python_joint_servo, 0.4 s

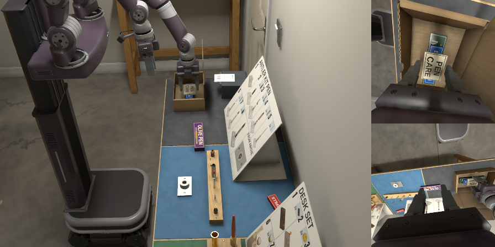R joints 3 4 21 123 -10 27 3, 366 -222 296, 10 -8 -99, -5 99 -9, 40. L joints -24 58 33 57 0 32 -66, 492 1 54, 1 0 -100, 100 1 1, 61. Torso joints 900. Base. Camera 567 -1591 1153, -5 77 -63, 100 2 -6
right.servo_j([0.049, 0.064, 0.366, 2.150, -0.177, 0.464, 0.053])
right.gripper.move(0.040)
left.servo_j([-0.411, 1.011, 0.570, 0.994, -0.004, 0.558, -1.145])
left.gripper.move(0.061)
torso.move(0.900)
base.move(0.000, 0.000, 0.000)

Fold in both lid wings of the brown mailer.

right.servo_j([-0.037, -0.184, 0.736, 2.082, -0.891, 0.253, 0.676])
right.gripper.move(0.034)
left.servo_j([-0.436, 0.813, 0.657, 1.141, -0.148, 0.445, -0.985])
